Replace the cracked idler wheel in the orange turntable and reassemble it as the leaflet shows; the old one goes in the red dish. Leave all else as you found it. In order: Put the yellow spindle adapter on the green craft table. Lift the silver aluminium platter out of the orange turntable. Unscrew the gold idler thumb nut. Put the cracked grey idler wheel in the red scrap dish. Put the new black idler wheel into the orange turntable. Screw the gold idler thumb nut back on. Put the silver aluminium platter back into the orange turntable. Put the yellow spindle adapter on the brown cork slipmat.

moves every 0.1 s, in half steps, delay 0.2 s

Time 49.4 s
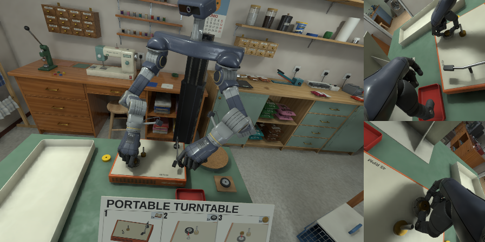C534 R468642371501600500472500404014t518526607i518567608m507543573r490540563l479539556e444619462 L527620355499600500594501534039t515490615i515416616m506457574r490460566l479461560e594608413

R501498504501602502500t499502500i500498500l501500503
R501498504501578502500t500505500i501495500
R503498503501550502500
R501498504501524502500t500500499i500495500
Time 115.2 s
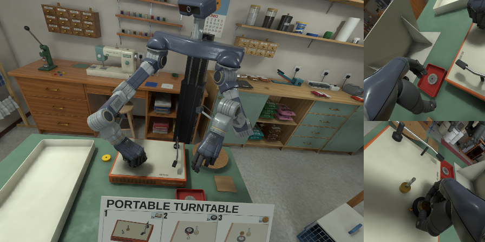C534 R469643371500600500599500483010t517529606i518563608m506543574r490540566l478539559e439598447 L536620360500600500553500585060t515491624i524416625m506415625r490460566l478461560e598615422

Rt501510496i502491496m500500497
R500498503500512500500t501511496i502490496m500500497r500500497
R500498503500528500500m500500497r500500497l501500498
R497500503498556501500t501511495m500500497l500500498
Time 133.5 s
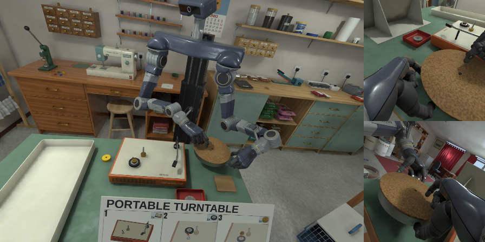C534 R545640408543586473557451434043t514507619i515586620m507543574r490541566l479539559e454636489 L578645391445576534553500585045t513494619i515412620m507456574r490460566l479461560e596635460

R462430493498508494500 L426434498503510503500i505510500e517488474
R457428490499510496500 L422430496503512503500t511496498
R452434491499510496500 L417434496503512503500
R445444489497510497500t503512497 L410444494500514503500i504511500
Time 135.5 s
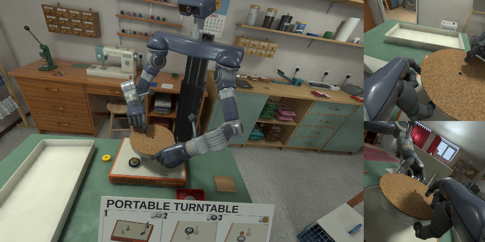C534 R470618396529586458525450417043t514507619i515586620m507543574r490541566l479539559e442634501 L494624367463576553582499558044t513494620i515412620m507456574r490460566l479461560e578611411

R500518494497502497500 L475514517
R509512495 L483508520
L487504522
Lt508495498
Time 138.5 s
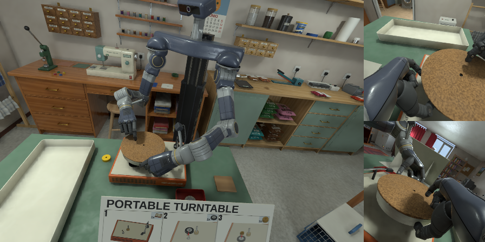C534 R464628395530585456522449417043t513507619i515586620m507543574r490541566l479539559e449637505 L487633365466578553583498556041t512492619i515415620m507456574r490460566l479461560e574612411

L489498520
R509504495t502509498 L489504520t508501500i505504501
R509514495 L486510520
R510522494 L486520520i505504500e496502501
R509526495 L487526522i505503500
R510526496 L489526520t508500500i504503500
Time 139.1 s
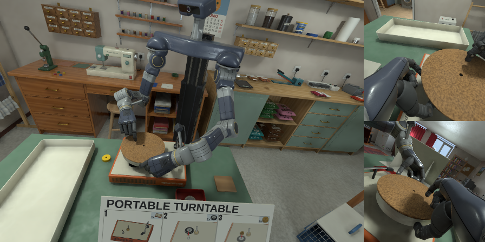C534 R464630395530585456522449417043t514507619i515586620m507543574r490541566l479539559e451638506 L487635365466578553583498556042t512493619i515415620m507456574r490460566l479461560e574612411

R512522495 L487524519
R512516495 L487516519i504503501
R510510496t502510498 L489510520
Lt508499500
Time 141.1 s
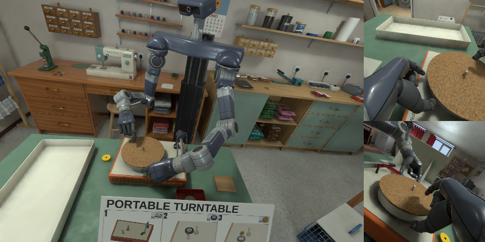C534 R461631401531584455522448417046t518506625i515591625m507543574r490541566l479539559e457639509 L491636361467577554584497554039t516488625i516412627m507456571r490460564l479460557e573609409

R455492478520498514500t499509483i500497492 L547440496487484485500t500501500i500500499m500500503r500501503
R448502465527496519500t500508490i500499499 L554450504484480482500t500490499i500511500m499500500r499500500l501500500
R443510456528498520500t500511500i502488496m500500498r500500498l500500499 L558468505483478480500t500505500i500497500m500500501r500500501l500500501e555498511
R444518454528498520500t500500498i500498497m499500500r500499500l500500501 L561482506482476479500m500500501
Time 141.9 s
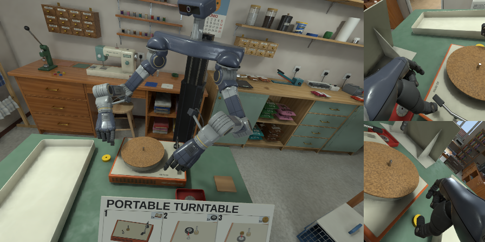C534 R437637388507599490533489406026t516519609i516575610m506543573r490540565l479539559e422619488 L514622359477594526563494578050t515497625i515408626m506456574r490460566l478461559e592609413

R478548484511498509500 L559494507482476479500
R489532494 L558494508482478479500
R497516500500500503500 L555494508484478479500
L551496506486480481500e524494509
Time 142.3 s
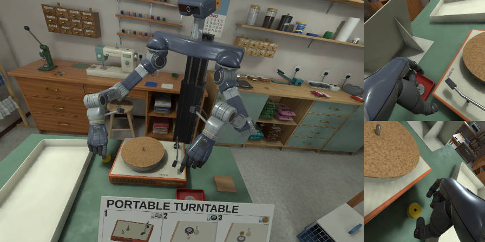C534 R432648384500600500535500406032t516515608i516579609m506543574r490540566l479539560e422616482 L527621359489599510547496588051t515498625i515408626m506456574r490460566l478461559e599610417

L538498504488486486500
L524498503492490491500
L510498502
hold
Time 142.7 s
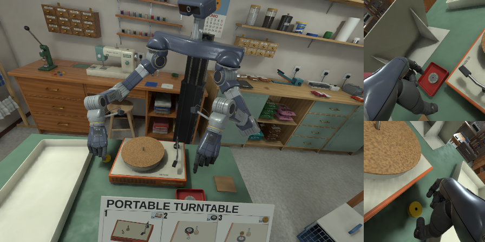C534 R432649384500600500535500406032t516515608i516579609m506543574r490540566l479539560e422616482 L536620360499600500536500593051t515498625i515408626m506456574r490460566l478461559e603610419

L501498502
hold
L501498502499500498500
hold
R501498502 L500500503
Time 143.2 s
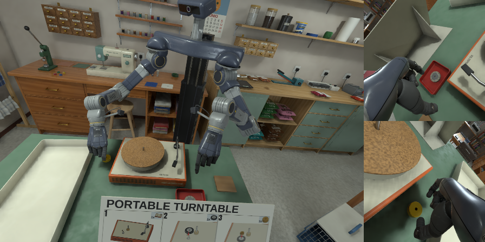C534 R432649384500600500535500406032t516515608i516579609m506543574r490540566l479539560e422616482 L536620360500600500535500594051t515498625i515408626m506456574r490460566l478461559e603610419

R503496500 L500500503
hold
R501498502
hold
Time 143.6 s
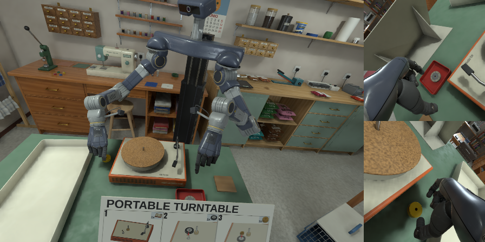C534 R432648384500600500535500406032t516515608i516579609m506543574r490540566l479539560e422616482 L536620360500600500535500594051t515498625i515408626m506456574r490460566l478461559e603610419

hold
R500506503
R500516503
R501526504
R501534504e504506505
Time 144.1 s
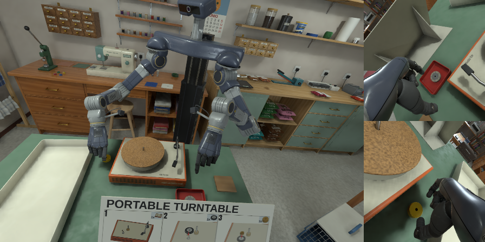C534 R432650384500600500535500406032t516515608i516579609m506543574r490540566l479539560e422617482 L536620360500600500535500594051t515498625i515408626m506456574r490460566l478461559e603610419

R501534504
R500528503t500503498i500496498
R501518502t501511498i501489498
R501510502t501507500i501497500
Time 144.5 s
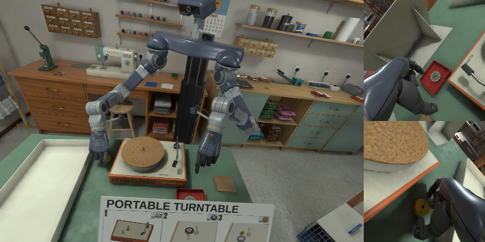C534 R432657384500600500535500406031t516515608i516579609m506543574r490540566l479539560e424618484 L536620360500600500535500594051t515498625i515408626m506456574r490460566l478461559e603610419

R501504502t500504499i500497499m500500499r500500499l500500499
Rt500499500i500497500m500500501r500499500l500499500
Rt500500499i501494499r500499500
Rt501501500m500500501r500500501
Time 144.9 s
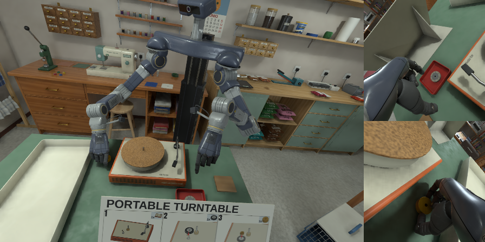C534 R432659384500600500535500406021t516522607i517572608m506543574r490540566l478539559e424619484 L536620360500600500535500594051t515498625i515408626m506456574r490460566l478461559e603610419

Rt500501500i500499500
R500496503t500503499i500498499m500500499r500501499l501501499
R500490503t500506498i501495498m500500497r500500497l501501497
R501480502t500508498i501493497
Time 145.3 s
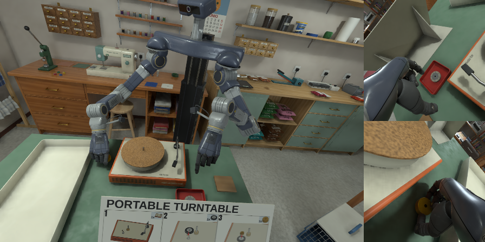C534 R432658384500600500535500406020t517522607i517569608m506543574r490540566l478539559e424619484 L536620360500600500535500594051t515498625i515408626m506456574r490460566l478461559e603610419

R504468502m500500497r500500497
R511450501t500508498i501492497m500500497r500500497l500500498
R518432503t501508498m500500497r500500497l500500498
R528418502i501491497m500500497r500500497l501501498
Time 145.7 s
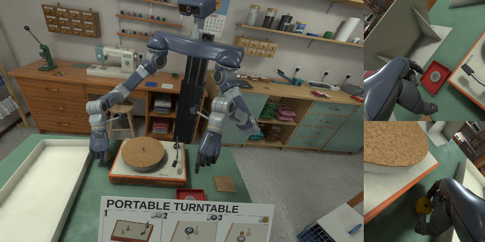C534 R433652384500600500535500406018t516523606i517569607m506543571r490540563l479540556e423617483 L536620360500600500535500594051t515498625i515408626m506456574r490460566l478461559e603610419

R541414501m500500497r500500497l501501498e483470475
R557424501e488472471
R571438502m500500497r500501497l500500498e498478467
R585456500e508486467
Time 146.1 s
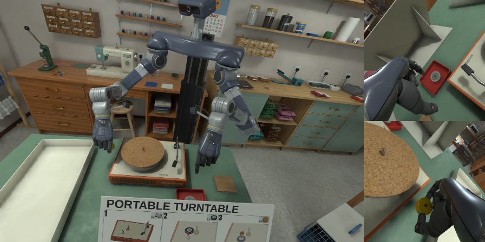C534 R442635384499600500535500406018t517523607i517569608m506544567r490540559l479540554e420612479 L536620360500600500535500594051t515498625i515408626m506456574r490460566l478461559e603610419

R594470501m500500497l500500498e515492466
R596480501e521494463
R594486501m500501498r499501499l500501499e522496462
R581498501e522500470
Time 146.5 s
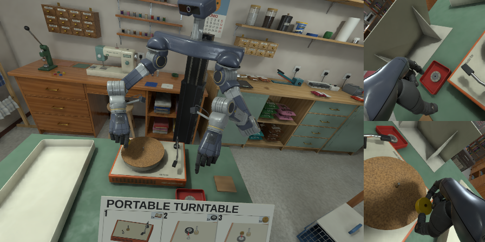C534 R461627384499600500535500406018t517523607i517569608m506544564r491541557l479540552e423610471 L536620360500600500535500594051t515498625i515408626m506456574r490460566l478461559e603610419

R562510501
R537516502500500497500r500502499
R515516502
R503508503
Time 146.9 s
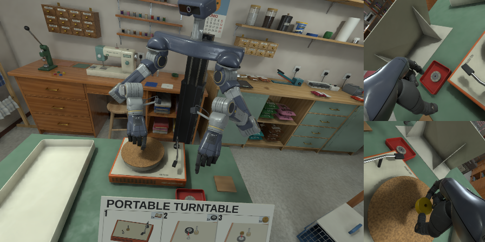C534 R475629384500600500535500406019t517523607i517569608m506545563r490542556l478541551e427611467 L536620360500600500535500594051t515498625i515408626m506456574r490460566l478461559e603610419

R500502503
hold
hold
R500502503
R500504503
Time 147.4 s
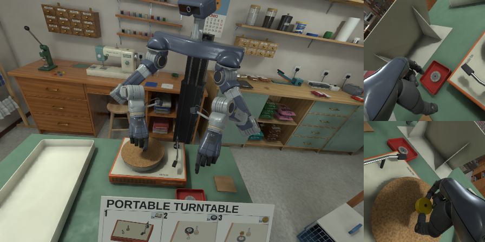C534 R475630384500600500535500406019t517523607i517569608m506545563r490543556l478541551e427612467 L536620360500600500535500594051t515498625i515408626m506456574r490460566l478461559e603610419

R498506504
R498508504
R498508504
R498508501
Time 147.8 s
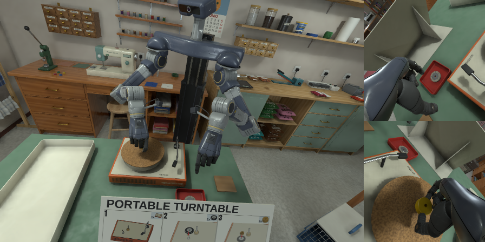C534 R475632384500600500535500406019t517523607i517569608m506545563r490543556l478541551e427613468 L536620360500600500535500594051t515498625i515408626m506456574r490460566l478461559e603610419

R498506501
R500504503
R500502503
hold
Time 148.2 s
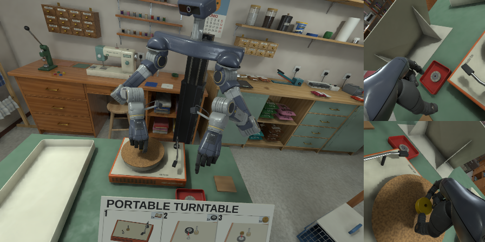C534 R475633384500600500535500406019t517523607i517569608m506545563r490543556l478541551e428613469 L536620360500600500535500594051t515498625i515408626m506456574r490460566l478461559e603610419

hold
R500502503
R500506503
R500510503
R500514503
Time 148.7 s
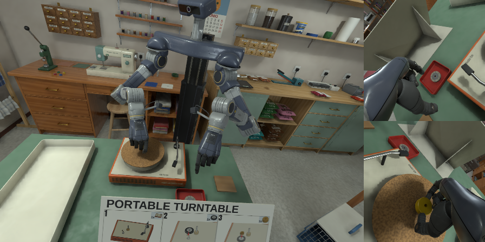C534 R475634384501600500535500406019t517523607i517569608m506545563r490543556l478541551e428614469 L536620360500600500535500594051t515498625i515408626m506456574r490460566l478461559e603610419

R500512503
R498508501
hold
R500500503
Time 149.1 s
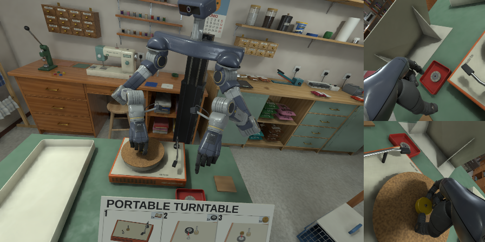C534 R475637384500600500535500406019t517523607i517569608m506545563r490543556l478541551e429615470 L536620360500600500535500594051t515498625i515408626m506456574r490460566l478461559e603610419

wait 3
Rt499506498i501493498
Rt500502499i501498499
Rt500499500i500501500
Rt500497500i500502500
Rt499496500i499503500
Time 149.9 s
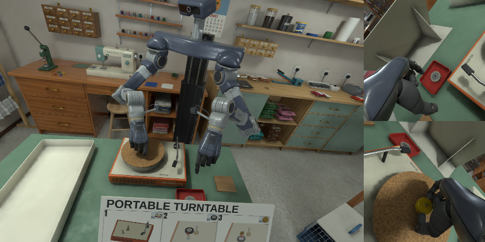C534 R475637384500600500535500406019t517523607i517570608m506545563r490543556l478541551e429615470 L536620360500600500535500594051t515498625i515408626m506456574r490460566l478461559e603610419

Rt499495500i499504500
Rt499493502i499508501m500499505r500498503l500500503
Ri499507501m500500506l500499503
Rm500501507r500498507l501498506
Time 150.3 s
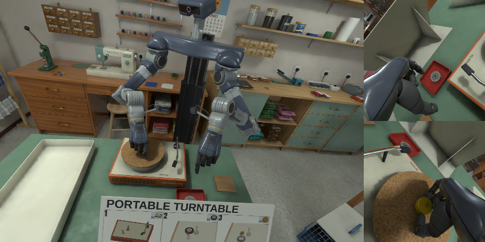C534 R475637384500600500535500406027t516518607i516575608m506544564r490543556l478541552e429615470 L536620360500600500535500594051t515498625i515408626m506456574r490460566l478461559e603610419

Rm500500506r500500504l500498504
Rm500499505r500499503l500500503
R500494503r500500502l500500502
R500484503m500500502r500500502
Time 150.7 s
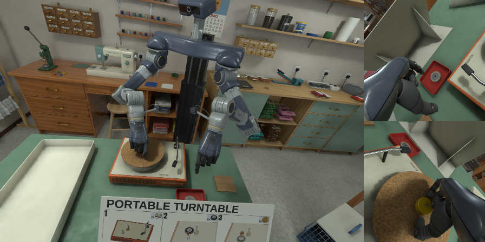C534 R475637384500600500535500406032t516514608i516579609m506544572r490541562l478539557e429615470 L536620360500600500535500594051t515498625i515408626m506456574r490460566l478461559e603610419

R495470504498502501500r500500502
R488460511498504501500r500500502l501500501
R470456523500508500500e480486507
R452458536500512500500e472490522
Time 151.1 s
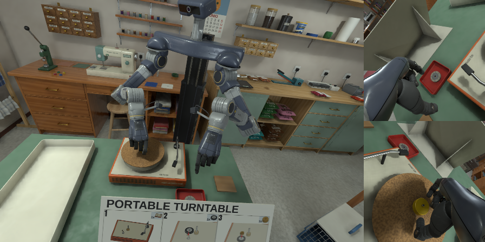C534 R474631385500600500533500406033t516514609i516579609m506544574r490541565l479539559e427613469 L536620360500600500535500594051t515498625i515408626m506456574r490460566l478461559e603610419

R436460548500514500500
R425464557500518500500
R421466558500520500500
R421468558503520500500
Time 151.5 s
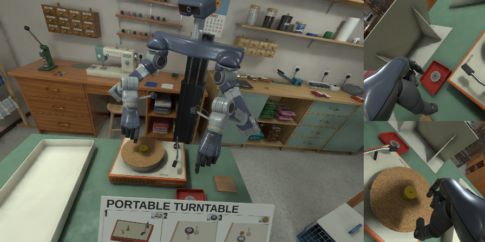C534 R461623394500600499523499403033t516514609i516579609m506544574r490541565l479539559e422613477 L536620360500600500535500594051t515498625i515408626m506456574r490460566l478461559e603610419

R421468558503520500500e477496547
R421466558500520500500e477494549
R421466558500520500500
R422468560501518502500
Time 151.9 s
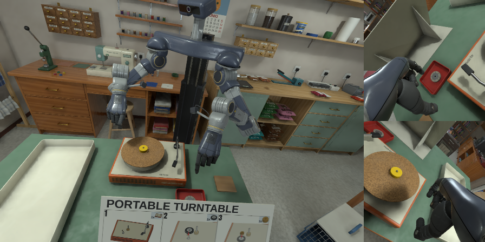C534 R443616406500600499507499400033t516514609i516579609m506544574r490541565l479539559e417613488 L536620360500600500535500594051t515498625i515408626m506456574r490460566l478461559e603610419

R427468556503518500500
R434472549502516499500
R451478538500512500500
R469486525501508502500
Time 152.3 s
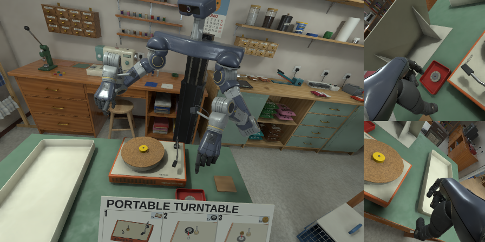C534 R427609418500600500494500400033t516514609i516579609m506544574r490541565l479539559e414613497 L536620360500600500535500594051t515498625i515408626m506456574r490460566l478461559e603610419

R485492513
hold
hold
hold
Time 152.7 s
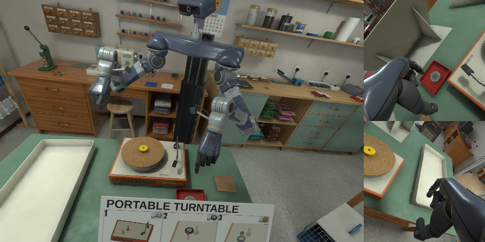C534 R423607421500600500490500400033t516514609i516579609m506544574r490541565l479539559e413612499 L536620360500600500535500594051t515498625i515408626m506456574r490460566l478461559e603610419

hold
hold
hold
hold
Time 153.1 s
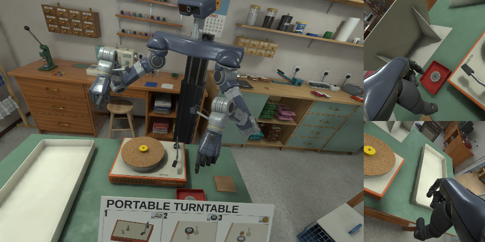C534 R423608421500600500490500400033t516514609i516579609m506544574r490541565l479539559e413612499 L536620360500600500535500594051t515498625i515408626m506456574r490460566l478461559e603610419

hold
hold
hold
hold
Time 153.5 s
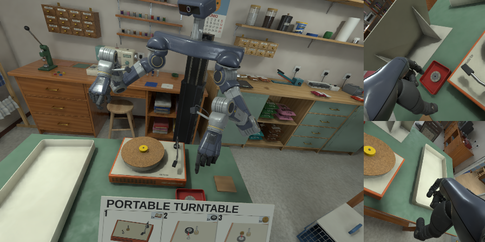C534 R423608421500600500490500400033t516514609i516579609m506544574r490541565l479539559e413612499 L536620360500600500535500594051t515498625i515408626m506456574r490460566l478461559e603610419

done
